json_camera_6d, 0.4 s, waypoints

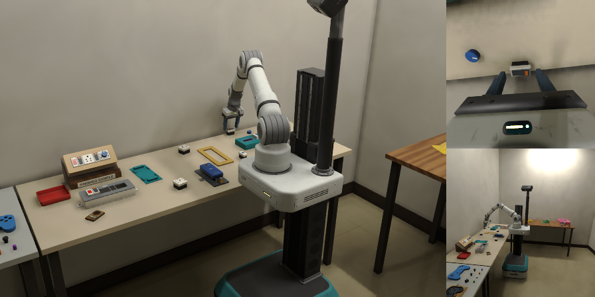R 43 -123 2432, -11 80 59, -87 21 -45, 64. Base. Camera 1697, -1 -91 -41
{"arm": {"position": [0.043, -0.123, 2.432], "rotation": [0.486, 0.563, -0.668, -0.867, 0.212, -0.451], "gripper": 0.064}, "base": [0.000, 0.000, 0.000]}

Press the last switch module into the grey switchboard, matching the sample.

{"arm": {"position": [0.042, -0.112, 2.438], "rotation": [0.486, 0.563, -0.669, -0.867, 0.212, -0.451], "gripper": 0.034}, "base": [0.000, 0.000, 0.000]}
